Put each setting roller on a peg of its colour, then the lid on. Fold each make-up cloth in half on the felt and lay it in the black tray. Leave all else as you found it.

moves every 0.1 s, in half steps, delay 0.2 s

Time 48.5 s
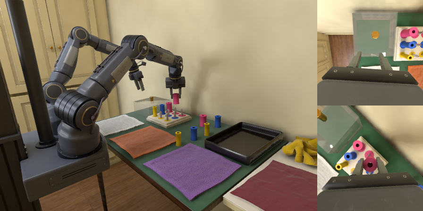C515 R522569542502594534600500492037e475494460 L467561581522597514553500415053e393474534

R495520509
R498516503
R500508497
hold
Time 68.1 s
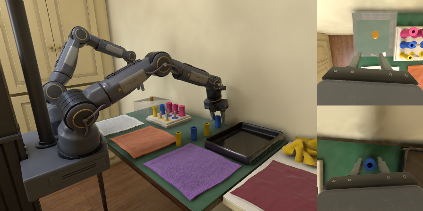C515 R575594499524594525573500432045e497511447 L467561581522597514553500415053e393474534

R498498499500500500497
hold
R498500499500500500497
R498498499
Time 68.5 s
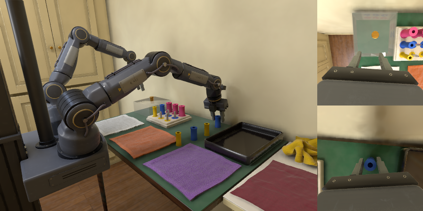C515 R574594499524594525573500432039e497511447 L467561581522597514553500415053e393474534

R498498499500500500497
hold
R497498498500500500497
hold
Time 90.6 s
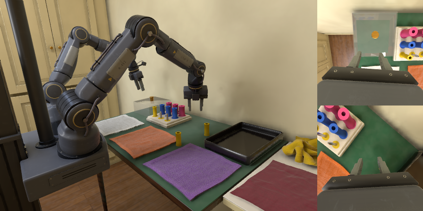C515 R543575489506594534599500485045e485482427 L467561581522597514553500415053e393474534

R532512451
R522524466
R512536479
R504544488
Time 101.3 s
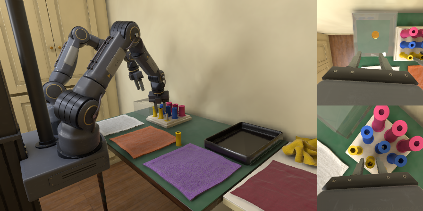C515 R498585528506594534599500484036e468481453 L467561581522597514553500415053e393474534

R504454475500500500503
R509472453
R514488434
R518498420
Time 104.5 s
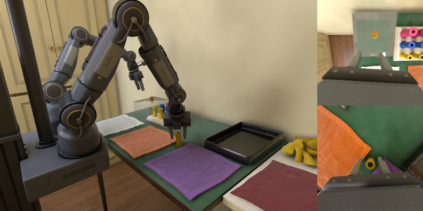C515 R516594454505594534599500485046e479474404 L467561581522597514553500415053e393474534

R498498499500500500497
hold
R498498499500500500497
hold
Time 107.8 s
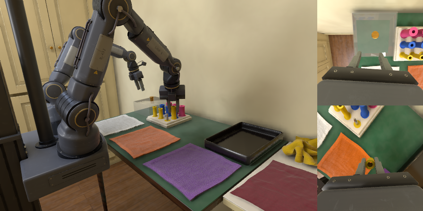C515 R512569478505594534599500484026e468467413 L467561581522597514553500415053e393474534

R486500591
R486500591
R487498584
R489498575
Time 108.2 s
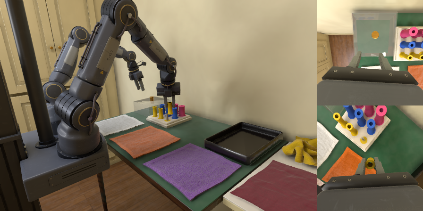C515 R510569495505594534599500485026e470469423 L467561581522597514553500415053e393474534

R491500559
R492502545
R495510532
R495518522
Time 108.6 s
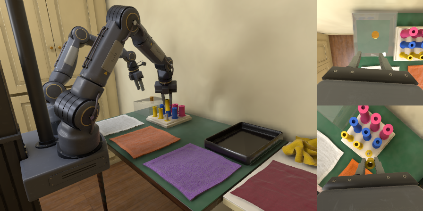C515 R508569511505594534599500485026e470473434 L467561581522597514553500415053e393474534

R497522513
R498516503501500498500
R500510497
hold
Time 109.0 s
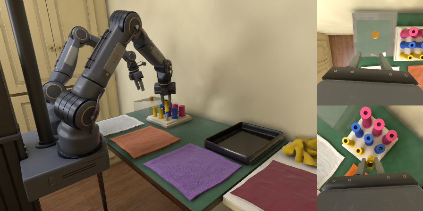C515 R507572517505594534599500485026e471475439 L467561581522597514553500415053e393474534

hold
R498498499
hold
R498502499
R498506499
R497510498
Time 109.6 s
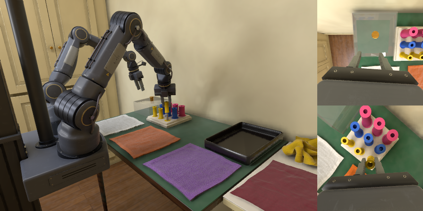C515 R507574517505594534599500485026e471476440 L467561581522597514553500415053e393474534

R497510498
R500508497
R500508497
R498510499
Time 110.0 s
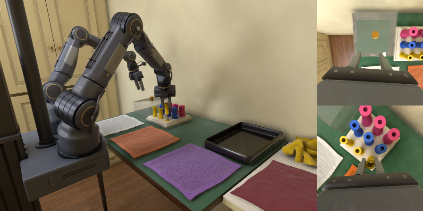C515 R507576517505594534599500485026e472476440 L467561581522597514553500415053e393474534

R498510499
R498510499
R500510497
R500510497
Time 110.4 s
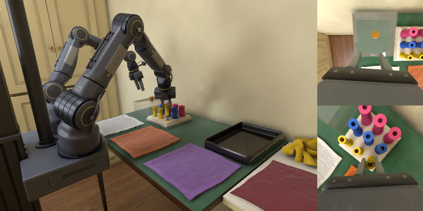C515 R507578517506594534599500485026e472477441 L467561581522597514553500415053e393474534

R500510497
R498510499
R498510499
R498510499
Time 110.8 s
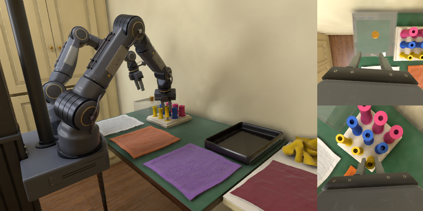C515 R507581517505594534599500485026e473478442 L467561581522597514553500415053e393474534

R498510499
R498510499
R498510499
R500508497
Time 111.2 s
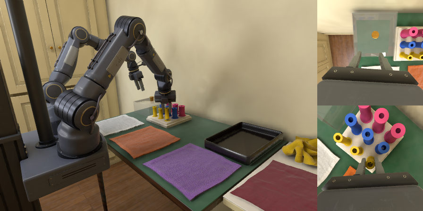C515 R507583517505594534599500485026e474479443 L467561581522597514553500415053e393474534

R500508497
R498506499
R498506499
R498504499
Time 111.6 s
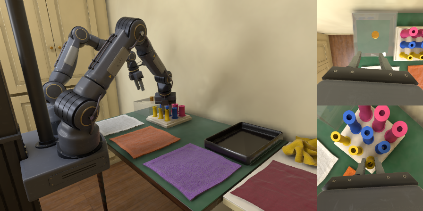C515 R507586517505594534599500485026e475480444 L467561581522597514553500415053e393474534

R498504499
R498504499
R498498499
hold
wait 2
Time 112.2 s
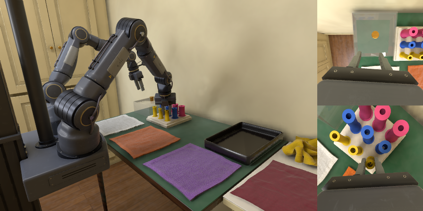C515 R507586517505594534599500485026e475480444 L467561581522597514553500415053e393474534

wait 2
R501498498500500500511
L501500498
R498498499 L506502499
R498492499 L513504503
R498484499 L519508505
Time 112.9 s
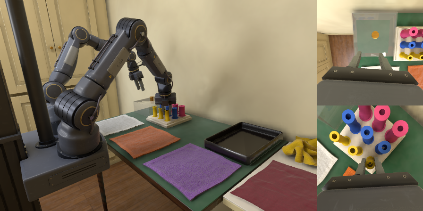C515 R507586517505594534599500485026e475480444 L468561581522597514553500415053e394474534

R498468499 L525512507
R497454498 L532516511
R499446494 L537518512
R500448487500502500500 L541520512
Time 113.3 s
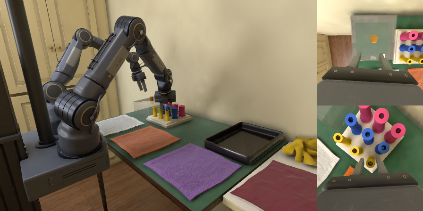C515 R507582517505594534599500484037e474479443 L472564583522597513553500415053e397476535

R500462472497506500500 L538520513
R498476455497512500504 L532518511
R500486433496516502500 L523518506
R501492416496520502500 L517516504
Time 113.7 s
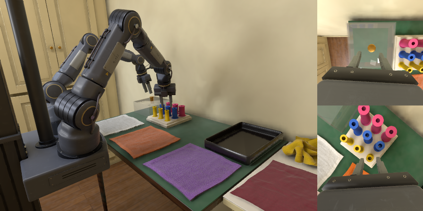C515 R507573513506594533598500482041e471474438 L480568586522597513553500415053e405482538

R501494406496522502500 L513518503
R499494405496522502505 L509518502
R498494406496520502500 L504520501500498500500
R498494406494520501500 L502520501
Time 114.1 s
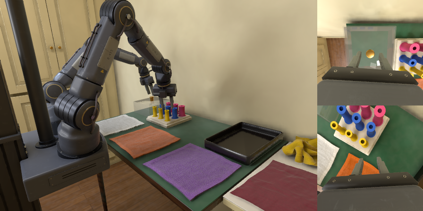C515 R507571494510595529594500466046e465467425 L484573587522597513552500415053e410487539

R498494409494522501500 L500522500
R499494415495520503504 L500522500
R499496428496518502500 L498522499
R499496440496514502500 L498520499
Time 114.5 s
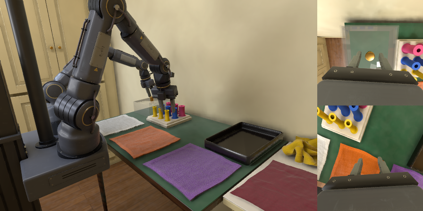C515 R507570477513596525588500453050e461464417 L485577587522597514553500415053e411489540

R498496460497508500500 L498516499
R499498476497506500500 L498510499
R499498489
R498498496
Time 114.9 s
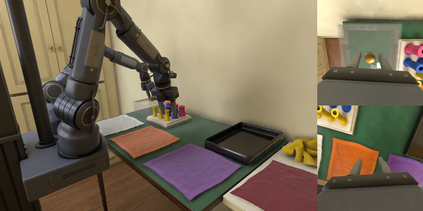C515 R507570466514597522584500446050e458462410 L485581587522597514553500415053e412491541

hold
hold
L498498499500500500495
hold
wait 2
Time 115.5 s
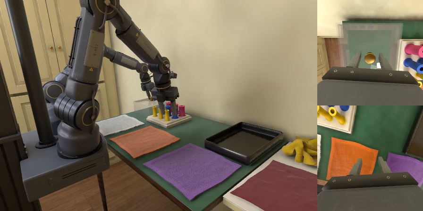C515 R507570465514597521584500445050e458462409 L485581587522597514553500415053e412491541

L498498499501500498495
hold
L498498499500500500495
hold
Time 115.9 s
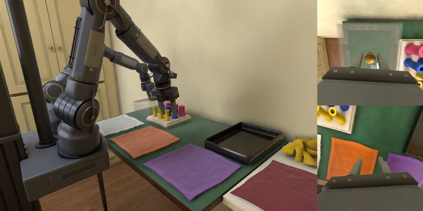C515 R507570465514597521584500445050e458462409 L485581587522597514553500415043e412491541

L498498499500500500495
L498498499
L498498499500500500495
hold
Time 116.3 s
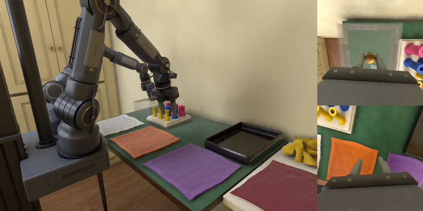C515 R507570465514597521584500445050e458462409 L485581587522597514553500415033e412491541

L498498499500500500495
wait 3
L498492499
L498482499
L500462500
L498446499
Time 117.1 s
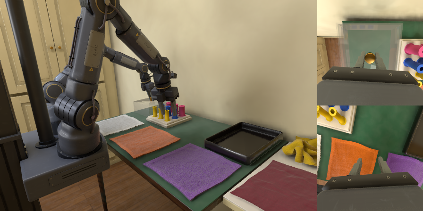C515 R507570465514597521584500445050e458462409 L485580587522597514553500415029e412490541

L498432499
L498424499
L498424499
L499428494
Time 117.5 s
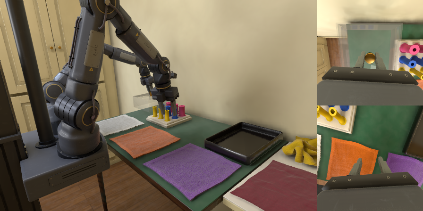C515 R507570465514597521584500445050e458462409 L485570588522597514553500415029e410487539

L505436484
L514442470
L523466449
L530486434
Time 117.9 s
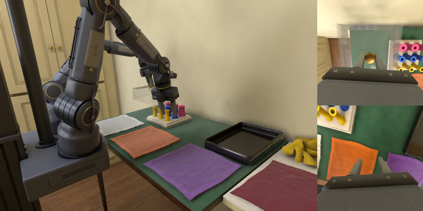C515 R507570465514597521584500445050e458462409 L486556585522597514553500415029e408483537

L534496425
L534496425
L534496425
L536498423
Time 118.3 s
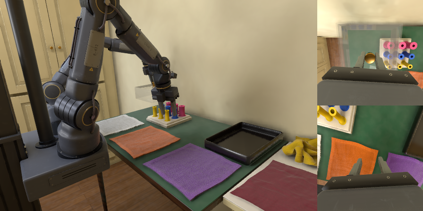C515 R507570465514597521584500445050e458462409 L492553572522597514553500415029e410481531

L534498425
L534498425
L533496427
L534496425
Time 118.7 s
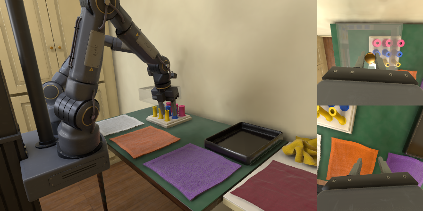C515 R507570465514597521584500445050e458462409 L500553557522597514553500415029e414480524

L531496430
L527496440
L519504454
L515512466
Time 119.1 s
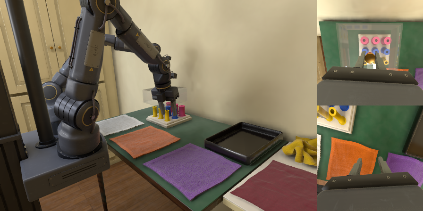C515 R507570465514597521584500445050e458462409 L507553542522597514553500415029e419480517

L507520482
L501526493
L497530500
L497534500
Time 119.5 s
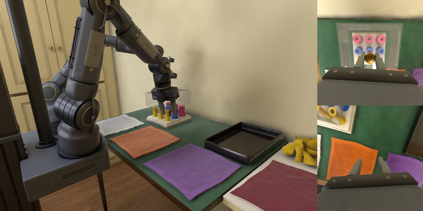C515 R507570465514597521584500445050e458462409 L510557536522597514553500415029e422481514

L497532500
L496532499
L497532500
L497530500
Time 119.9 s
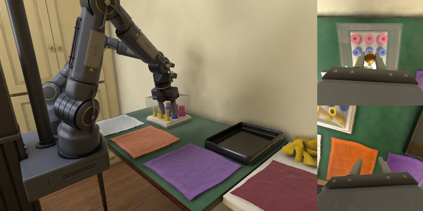C515 R507570465514597521584500445050e458462409 L510564536522597514553500415029e424483514

L497524500
L497516498
L498506499
hold
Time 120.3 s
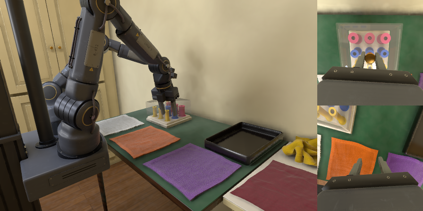C515 R507570465514597521584500445050e458462409 L510571536522597514553500415029e425485515

L497496500
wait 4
L497494500
hold
hold
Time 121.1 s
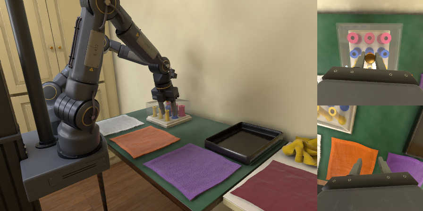C515 R507570465514597521584500445050e458462409 L510572536522597514553500415029e426485515

hold
L496498499
L497502498
L497504498
L497506498
L497504500
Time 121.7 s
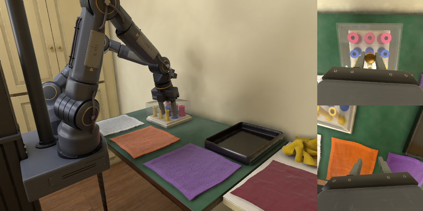C515 R507570465514597521584500445050e458462409 L510572536522597514553500415029e426485515

L497504500
L497504500
L498504499
L498502499
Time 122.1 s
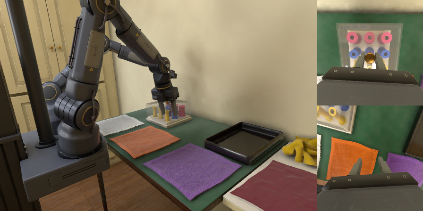C515 R507570465514597521584500445050e458462409 L510574536522597514553500415029e426486515

L497502500
L497504500
L497504500
L498504499
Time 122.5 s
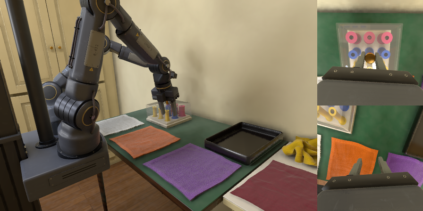C515 R507570465514597521584500445050e458462409 L510575536522597514553500415029e427486515

L497504500
L496504499
L496506499
L497496500
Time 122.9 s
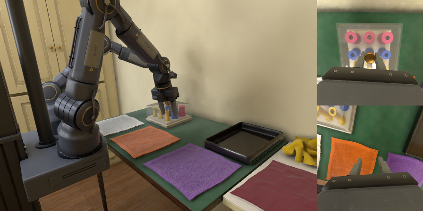C515 R507570465514597521584500445050e458462409 L510576536522597514553500415029e427487515

hold
hold
hold
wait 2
L498496499500500500515
